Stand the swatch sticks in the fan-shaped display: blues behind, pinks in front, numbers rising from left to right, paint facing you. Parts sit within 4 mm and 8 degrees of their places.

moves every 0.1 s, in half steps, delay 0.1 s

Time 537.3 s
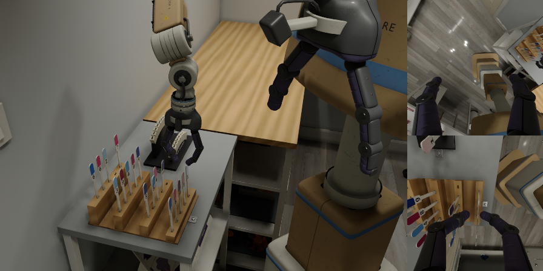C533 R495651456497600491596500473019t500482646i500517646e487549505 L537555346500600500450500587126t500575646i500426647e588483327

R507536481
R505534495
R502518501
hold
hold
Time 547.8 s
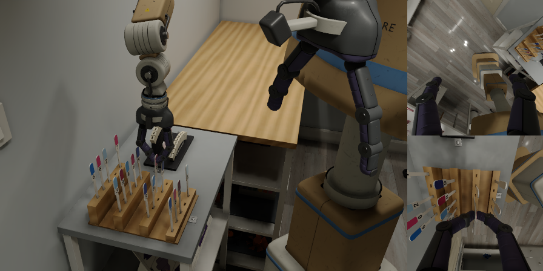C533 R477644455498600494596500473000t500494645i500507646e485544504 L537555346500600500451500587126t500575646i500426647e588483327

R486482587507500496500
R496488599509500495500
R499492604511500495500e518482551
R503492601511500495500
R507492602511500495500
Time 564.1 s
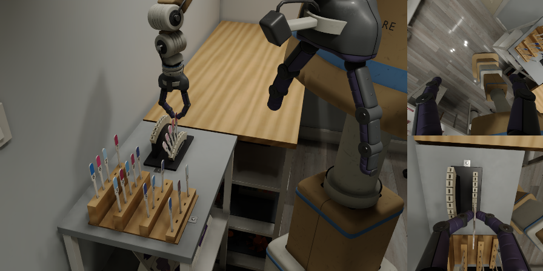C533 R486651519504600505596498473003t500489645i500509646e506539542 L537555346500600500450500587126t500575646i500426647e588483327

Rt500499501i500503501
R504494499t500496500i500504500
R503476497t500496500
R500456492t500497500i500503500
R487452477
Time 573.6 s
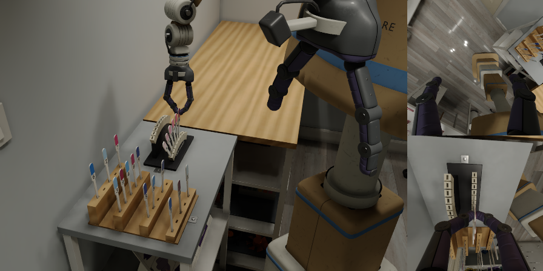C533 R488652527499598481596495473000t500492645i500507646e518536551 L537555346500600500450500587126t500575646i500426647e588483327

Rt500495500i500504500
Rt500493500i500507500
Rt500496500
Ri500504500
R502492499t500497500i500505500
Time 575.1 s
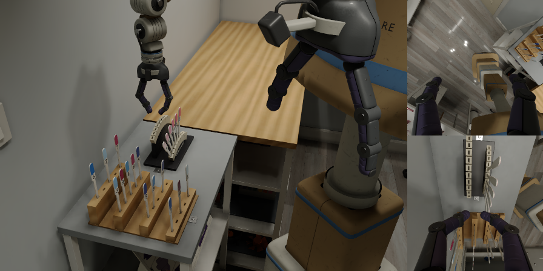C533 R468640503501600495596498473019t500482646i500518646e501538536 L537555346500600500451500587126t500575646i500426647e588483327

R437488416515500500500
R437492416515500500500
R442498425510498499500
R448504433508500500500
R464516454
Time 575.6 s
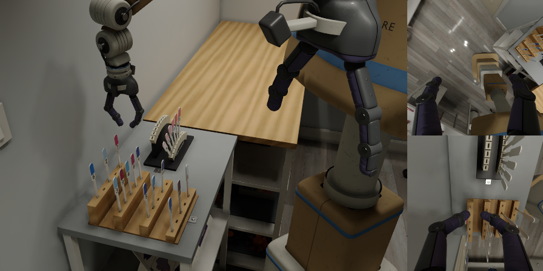C533 R451639483503600506596499473019t500482646i500518646e486541507 L537555346500600500450500587126t500575646i500426647e588483327

R482528474
R495534491
R501528498
R504516499
hold
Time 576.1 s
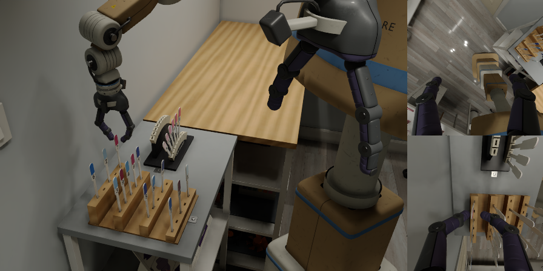C533 R448647479502600507596499473019t500482646i500518646e485547498 L537555346500600500451500587126t500575646i500426647e588483327

hold
hold
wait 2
R504496501
R505494503
hold
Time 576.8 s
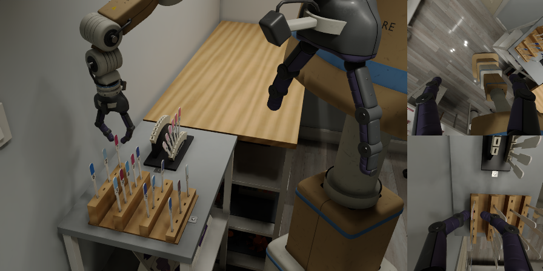C533 R448647479502600507596500473019t500482646i500518646e485547499 L537555346500600500450500587126t500575646i500426647e588483327

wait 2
Rt500506500i500495500
hold
Rt500506500i500495500
Rt500506500i500495500
Rt500506500i500495500
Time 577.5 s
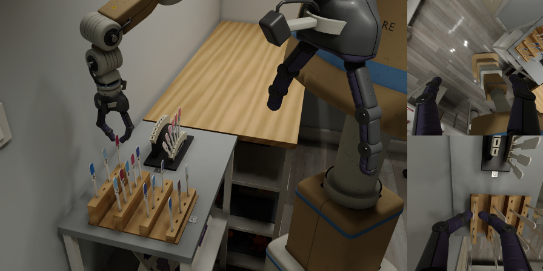C533 R448647480502600507596500473009t500488646i500513646e485546499 L537555346500600500450500587126t500575646i500426647e588483327

Rt500506500i500495500
Ri500495500
Rt500503498i500495498
Rt500509495i500486493
Rt500515492i500479488
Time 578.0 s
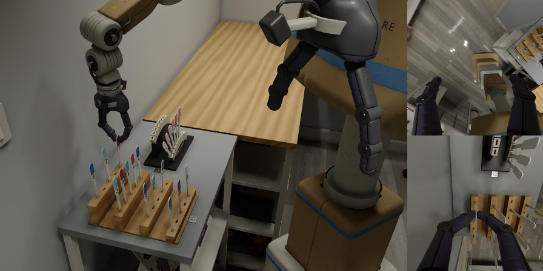C533 R448647480502600507596500473000t500494646i500509647e485546499 L537555346500600500450500587126t500575646i500426647e588483327

R504488499t500516491i500478487
R504470499i500478488
R506456500
R509448502t500515492
R519454516
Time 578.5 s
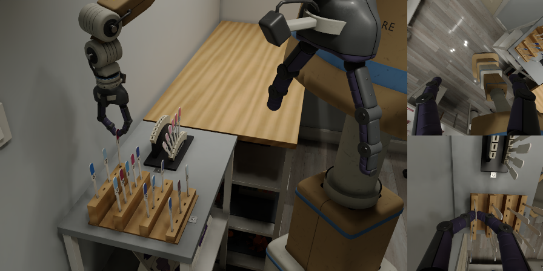C533 R448639480502600506596500473000t500495645i500508646e485542503 L537555346500600500450500587126t500575646i500426647e588483327

R534466534498498501500
R550480555496500501500
R565490569494500500500
R573494575491500498500
R573494575489500499500
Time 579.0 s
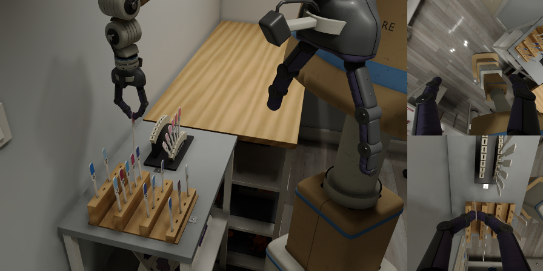C533 R462635495501600502596499473000t500495645i500508646e494538527 L537555346500600500451500587126t500575646i500426647e588483327

R571496576490500501500
R569498577490500501500
R562502583489500499500
R552506591489500499500
R542510594490500501500
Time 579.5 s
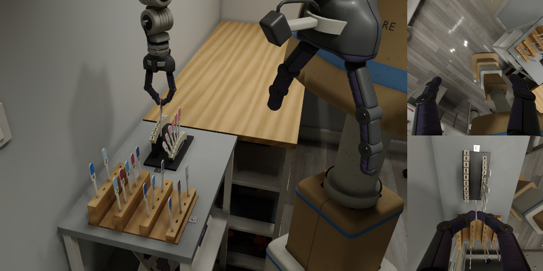C533 R477635514501600493596498473000t500495645i500508646e510536545 L537555346500600500450500587126t500575646i500426647e588483327

R536514594492500500500
R533516582494500500500e539498522
R528518563e527502513
R523522539e512504505
R515524517
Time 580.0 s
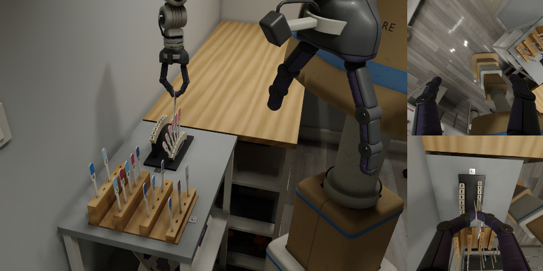C533 R485640535501599487596496473000t500495645i500508646e524533554 L537555346500600500450500587126t500575646i500426647e588483327

R509518502
R504506499
R504500499501500502500
hold
hold
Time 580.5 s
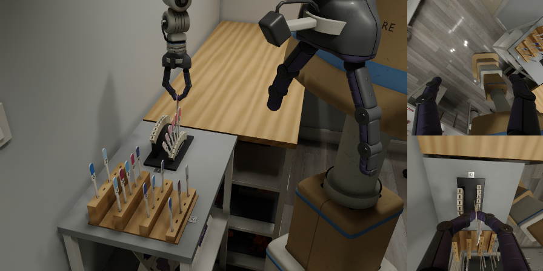C533 R486644537500599488596496474000t500495645i500508646e523534554 L537555346500600500451500587126t500575646i500426647e588483327

R511498495
R520500490
R520502490
R515502494
R509502495
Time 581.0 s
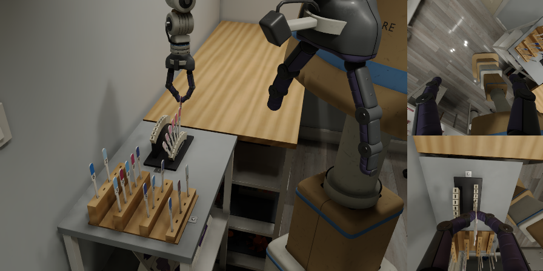C533 R489645535500599488596497474000t500495645i500508646e524534555 L537555346500600500450500587126t500575646i500426647e588483327

R506504498
R504506499
R501504498
R501506498
R503508497
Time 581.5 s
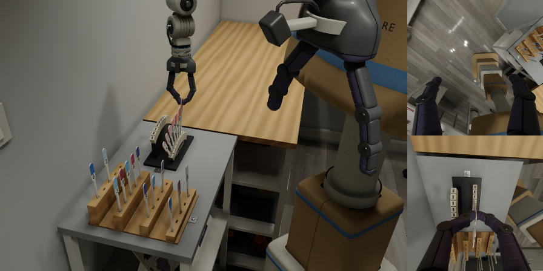C533 R490647535500599488596497473000t500495645i500508646e523534554 L537555346500600500450500587126t500575646i500426647e588483327

R503504497
hold
R502496499
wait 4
R501498498
hold
hold
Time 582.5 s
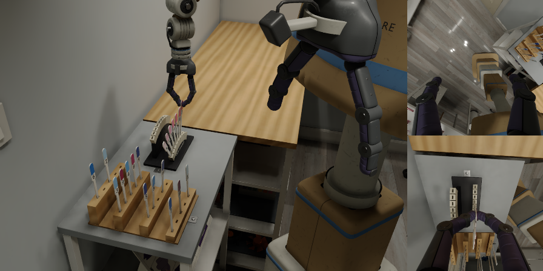C533 R490648534500599488596497473000t500495645i500508646e522535554 L537555346500600500450500587126t500575646i500426647e588483327

R502496499
hold
R502502499
R503512497
R503516495
R503516495
R501510498t500508497i500488495
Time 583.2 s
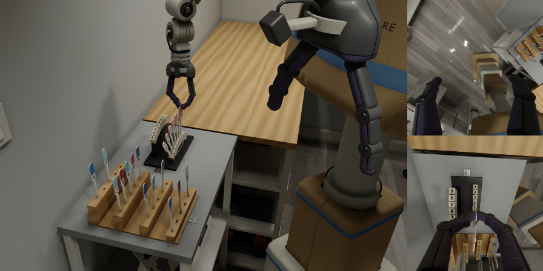C533 R489651534500599488596496474000t500495645i500508646e520535552 L537555346500600500450500587126t500575646i500426647e588483327

R501502498t500499500i500499500
Rt500498500i500502500
Rt500496500i500504500
Rt500493500i500506500
Rt500493500i500506500
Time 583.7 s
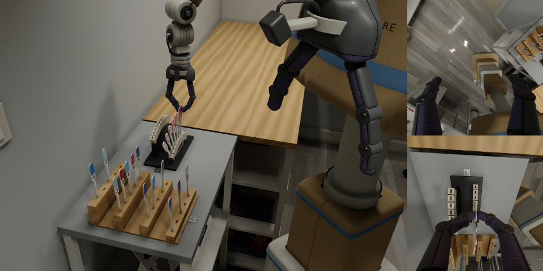C533 R489653533500599488596497473001t500492646i500510646e519536552 L537555346500600500451500587126t500575646i500426647e588483327

Ri500502500
hold
R504486501t500496500i500503500
R505466505
R501456496
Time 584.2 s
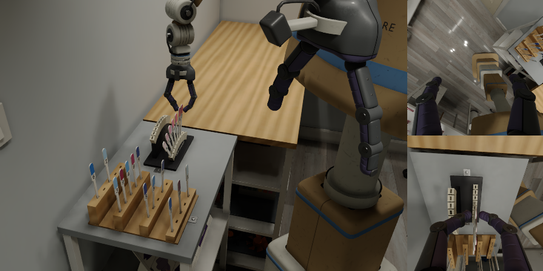C533 R489652534500599488596497474014t500484646i500515646e519536552 L537555346500600500450500587126t500575646i500426647e588483327

R493458475502500499500
R481466447506500498500
R469476417508500500500
R463486402510500499500
R462490398510500497500
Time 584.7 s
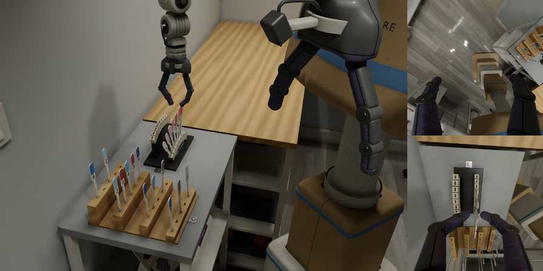C533 R484643521500600492596498473019t500482646i500518646e514536549 L537555346500600500450500587126t500575646i500426647e588483327

R463492396512500499500
R465494396512500499500
R465492394512500499500
R465492394512500499500e424512388
R465494396512500499500
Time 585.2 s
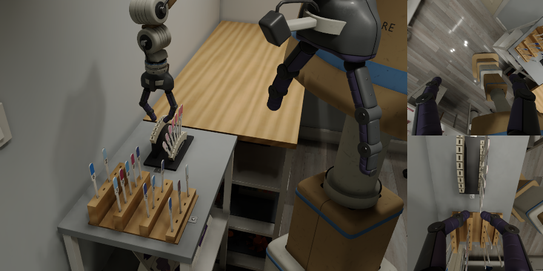C533 R474642496502600502596499473019t500482646i500518646e497540532 L537555346500600500451500587126t500575646i500426647e588483327

R463494396512500499500
R466498397510500499500
R468504407506500500500
R475514426
R485526452
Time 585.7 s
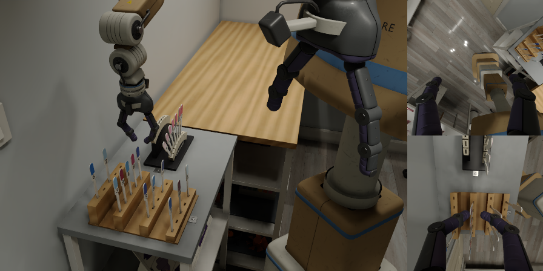C533 R463642467503599511596500473019t500482646i500518646e484544496 L537555346500600500450500587126t500575646i500426647e588483327

R494532477
R498534492
R502526499
hold
hold
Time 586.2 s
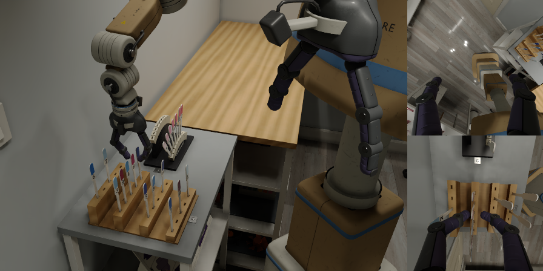C533 R461650463503599511596500473019t500482646i500518646e485549490 L537555346500600500451500587126t500575646i500426647e588483327

hold
hold
R504498499502500499500t500505500i500496500
hold
Rt500505500i500496500
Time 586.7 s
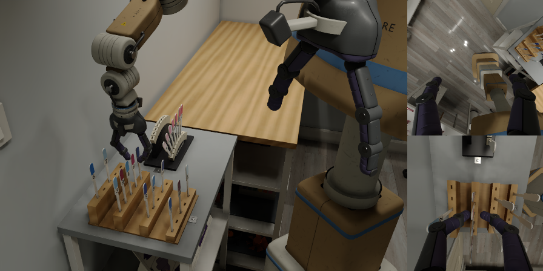C533 R461651462503599512596500473015t500484646i500516646e485549490 L537555346500600500450500587126t500575646i500426647e588483327

Rt500505500i500496500
Rt500504500i500496500
Rt500504500i500496500
Rt500504500i500495500
Rt500504500i500495500
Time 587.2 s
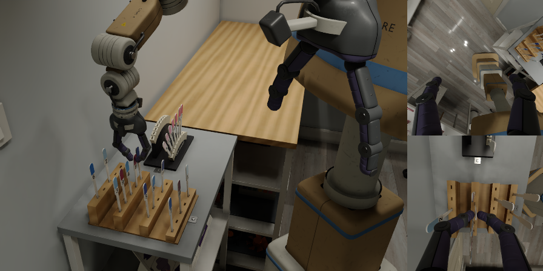C533 R461651462503599512596500473001t500492646i500510647e485550489 L537555346500600500451500587126t500575646i500426647e588483327

R502492501t500504500i500495500
R502476501t500503498i500495497
R504458501t500509495i500486492
R509446502t500514492i500478488
R518446505t500515492i500478488
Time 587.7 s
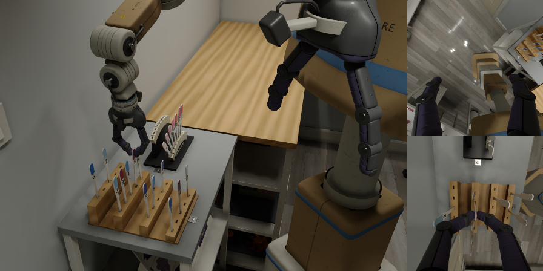C533 R461645463503599512596500473000t500494645i500508646e484547491 L537555346500600500450500587126t500575646i500426647e588483327

R534458520496500501500
R548470539494500502500e507480571
R547484572492500500500e518482597
R537494598489500499500
R530498610488500501500
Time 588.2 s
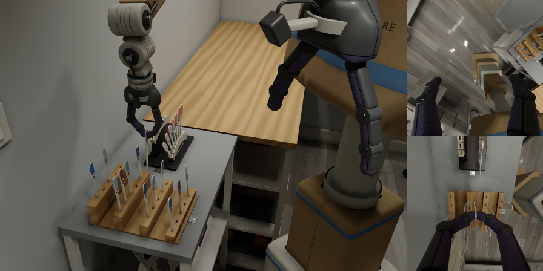C533 R471637477502600506596500473000t500494645i500507646e488540515 L537555346500600500451500587126t500575646i500426647e588483327

R524500610486500502500
R524500610486500502500
R524500610486500502500
R526500611486500502500
R528500610486500502500
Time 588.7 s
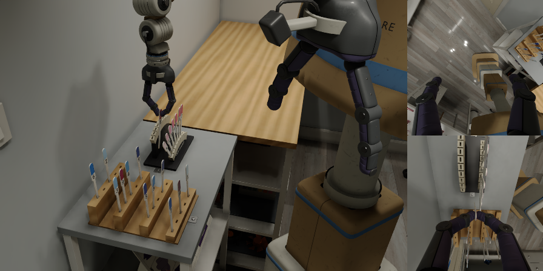C533 R477638506500600493596498473000t500494645i500507646e508537543 L537555346500600500450500587126t500575646i500426647e588483327

R528500610488500501500
R528502610488500503500
R530504608490500503500
R531506604490500503500
R530512585
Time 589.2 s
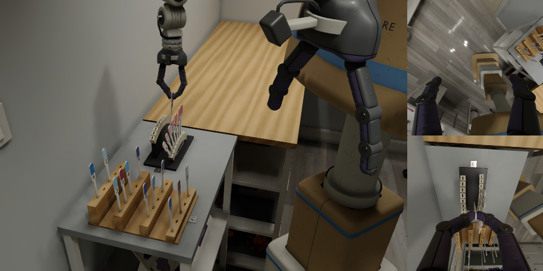C533 R484640536499598482596497474000t500494645i500507646e525532555 L537555346500600500450500587126t500575646i500426647e588483327

R525518562e512504505
R519524530
R512524505500500500500
R507514496
hold
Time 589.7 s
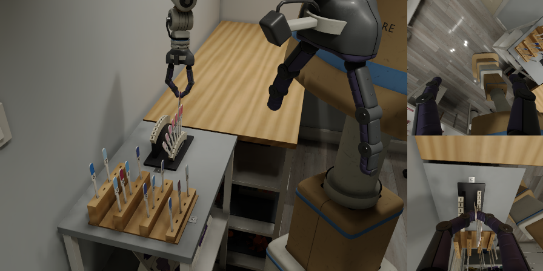C533 R488646544498598481596496474000t500494645i500507646e525533555 L537555346500600500450500587126t500575646i500426647e588483327

hold
hold
R515500496501500502500
R525502493
R523502494
R517500493
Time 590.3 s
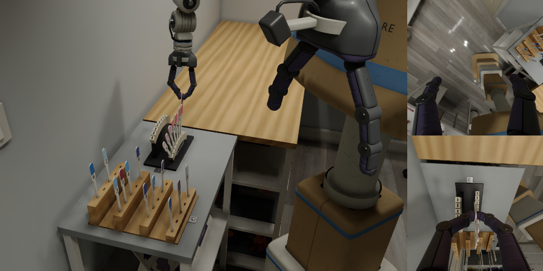C533 R490647543498598481596497474000t500494645i500507646e527533556 L537555346500600500450500587126t500575646i500426647e588483327

R509502493
R503504497
R501506498
R503506497
R503506495
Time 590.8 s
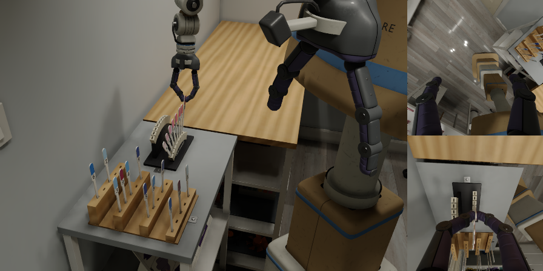C533 R492648542498598481596497474000t500494645i500507646e526533556 L537555346500600500450500587126t500575646i500426647e588483327

R503506495
hold
hold
hold
R501506496
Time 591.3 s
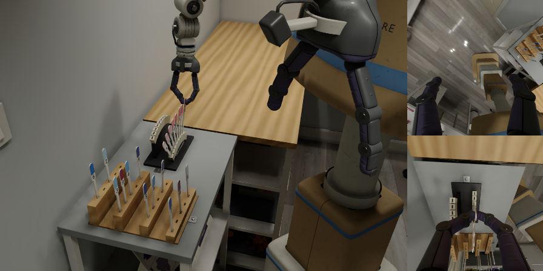C533 R492650541498598481596497474000t500494645i500507646e525534555 L537555346500600500450500587126t500575646i500426647e588483327

R500516494
R500518494
R503514495t500511495i500484492
R503506497t500504499i500494498
Rt500499500i500501500
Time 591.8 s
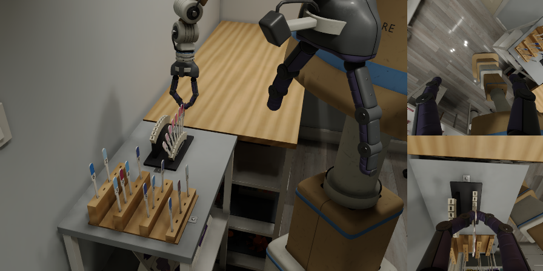C533 R492654540498598481596497474000t500494645i500507646e522536553 L537555346500600500450500587126t500575646i500426647e588483327

Rt500497500i500503500
Rt500495500i500505500
Rt500493500i500505500
hold
hold
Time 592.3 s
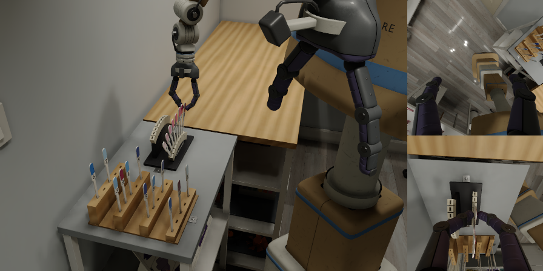C533 R492655540498598481596497474007t500488646i500512646e521536553 L537555346500600500450500587126t500575646i500426647e588483327

R502492499t500496500i500504500
R503476503
R504458505
R499454490
R492458465502498499500
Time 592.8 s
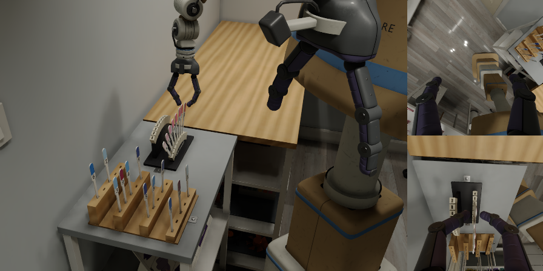C533 R492649541497598482596498473018t500482646i500517646e526533556 L537555346500600500450500587126t500575646i500426647e588483327

R481468432506500498500
R473478408508500498500
R467484395510500499500
R464488392512500499500
R464492392514500496500
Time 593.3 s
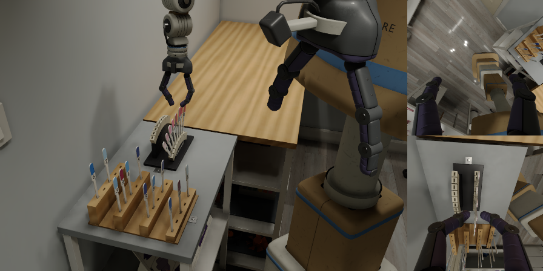C533 R486643523498599487596498474018t500482646i500517646e520534553 L537555346500600500450500587126t500575646i500426647e588483327

R466492397514500496500
R465492394514500498500e412518414
R465494394514500498500
R465492394514500496500
R464492392514500496500
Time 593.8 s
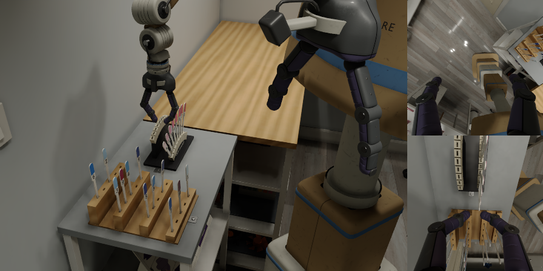C533 R474642492501600501596499474018t500482646i500517646e494541526 L537555346500600500451500587126t500575646i500426647e588483327

R465494394514500498500
R465494396512500499500
R465494394512500499500
R465496396510500499500
R469502401508500500500e501502352
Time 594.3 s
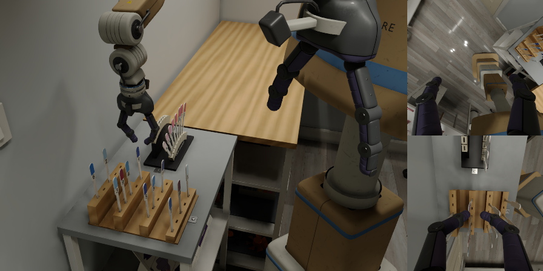C533 R465641467504599511596499473018t500482646i500517646e485544498 L537555346500600500450500587126t500575646i500426647e588483327

R469508411e515506357
R476518436e524522390
R489530461501500502500
R496534485
R499530498
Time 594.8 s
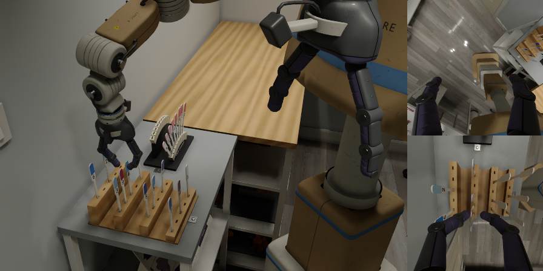C533 R457647446505599515596500473018t500482646i500517646e490550465 L537555346500600500450500587126t500575646i500426647e588483327

R503518503
R505504503
hold
hold
hold
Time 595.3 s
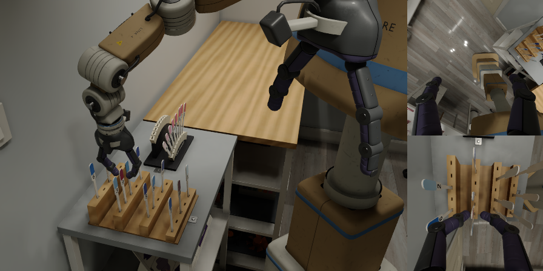C533 R457651446504599515596500473018t500482646i500517646e491553463 L537555346500600500450500587126t500575646i500426647e588483327

hold
R505496505
R508494506
hold
R507496504
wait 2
Rt500504500i500496500
